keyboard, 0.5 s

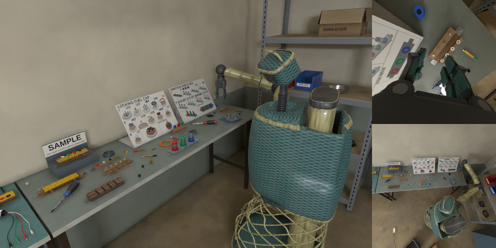R 263 608 2000, 0 100 0, 91 0 -41, 46. Base. Camera 735, -2 39 92, 100 6 0

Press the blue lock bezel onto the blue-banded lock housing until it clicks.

> a12 f13 w105 e9
